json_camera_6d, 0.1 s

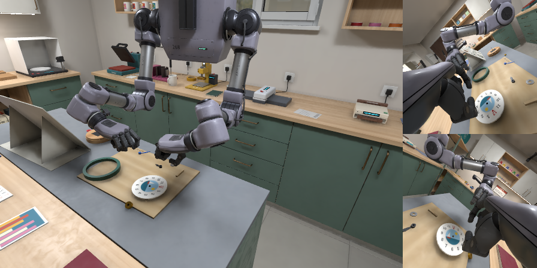R -254 62 793, 33 89 31, 87 -16 -46, 9, tips 16 29 108, 22 64 109, 5 44 74, -11 40 66, -27 38 59. L -120 88 749, -37 76 54, 86 50 -12, 9, tips 16 -29 108, 22 -64 109, 5 -44 74, -11 -40 66, -27 -38 59. Base. Camera 1453, 2 -89 -46
{"right": {"position": [-0.254, 0.062, 0.793], "rotation": [0.364, -0.423, 0.830, 0.871, -0.162, -0.465], "gripper": 0.009, "thumb": [0.016, 0.029, 0.108], "index": [0.022, 0.064, 0.109], "middle": [0.005, 0.044, 0.074], "ring": [-0.011, 0.040, 0.066], "little": [-0.027, 0.038, 0.059]}, "left": {"position": [-0.120, 0.088, 0.749], "rotation": [0.361, -0.419, 0.833, 0.858, 0.499, -0.121], "gripper": 0.009, "thumb": [0.016, -0.029, 0.108], "index": [0.022, -0.064, 0.109], "middle": [0.005, -0.044, 0.074], "ring": [-0.011, -0.040, 0.066], "little": [-0.027, -0.038, 0.059]}, "base": [0.000, 0.000, 0.000]}

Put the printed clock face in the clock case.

{"right": {"position": [-0.254, 0.086, 0.806], "rotation": [0.363, -0.423, 0.830, 0.871, -0.162, -0.464], "gripper": 0.009, "thumb": [0.016, 0.028, 0.108], "index": [0.022, 0.063, 0.109], "middle": [0.005, 0.044, 0.074], "ring": [-0.011, 0.040, 0.066], "little": [-0.027, 0.038, 0.059]}, "left": {"position": [-0.120, 0.113, 0.762], "rotation": [0.361, -0.419, 0.833, 0.858, 0.499, -0.121], "gripper": 0.009, "thumb": [0.015, -0.028, 0.108], "index": [0.022, -0.063, 0.109], "middle": [0.005, -0.044, 0.074], "ring": [-0.011, -0.039, 0.066], "little": [-0.027, -0.038, 0.059]}, "base": [0.000, 0.000, 0.000]}
